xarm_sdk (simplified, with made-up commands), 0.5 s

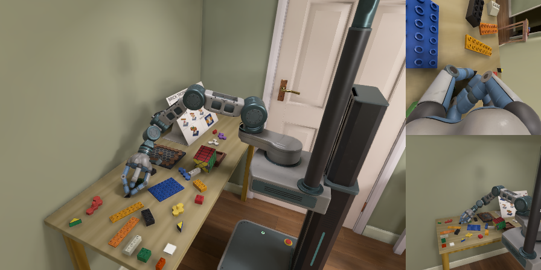R 601 367 26, -11 80 -60, 83 40 38, 3, tips 0 -12 157, -23 0 97, 0 10 158, 14 0 131. Base. Camera 29 945 701, 35 -81 -47, -91 -42 4
arm.set_servo_cartesian([600.9, 367.0, 25.7, 147.3, -44.9, 140.3])
arm.set_gripper_position(17)
arm.move_thumb(0.0, -11.9, 157.0)
arm.move_index(-22.7, 0.0, 97.3)
arm.move_middle(0.0, 10.4, 158.1)
arm.move_ring(14.0, 0.0, 131.3)
base.move(0.0, 0.0, 0.0)

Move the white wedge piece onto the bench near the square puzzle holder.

arm.set_servo_cartesian([600.7, 369.6, 45.5, 156.3, -35.3, 133.5])
arm.set_gripper_position(0)
arm.move_thumb(0.0, -6.6, 154.3)
arm.move_index(-23.4, 0.0, 98.4)
arm.move_middle(0.0, 3.7, 154.7)
arm.move_ring(16.6, 0.0, 128.8)
base.move(0.1, 0.0, 0.0)
